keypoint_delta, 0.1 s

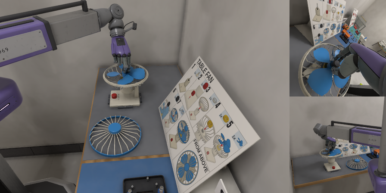R -81 418 753, 0 100 0, 30 0 -95, 23, tips 16 27 122, 24 65 123, 6 66 123, -8 28 66, -17 31 57. Camera 596, 1 61 79, 100 -1 0

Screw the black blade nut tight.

R499500501481500492521500506t499500500i500502500m501500500r500500500l501499501
